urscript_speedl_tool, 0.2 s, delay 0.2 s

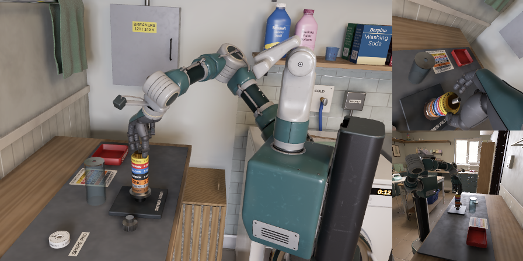R -141 393 891, 1 100 -2, -53 2 85, 48, tips 15 16 124, 24 79 125, 6 79 125, -10 40 65, -21 39 59. Base. Camera 580, 2 34 94, 100 -5 0

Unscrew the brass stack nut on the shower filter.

speedl(in_tool([0.000, 0.000, 0.000, 0.00, 0.00, 0.00]), a=5)
rq_move(171)
set_thumb([-0.001, -0.022, 0.006])
set_index([0.000, 0.000, 0.002])
set_middle([0.000, -0.003, 0.003])
set_ring([0.000, -0.005, 0.000])
set_little([-0.001, -0.006, -0.001])
set_base([0.000, 0.000, 0.00])
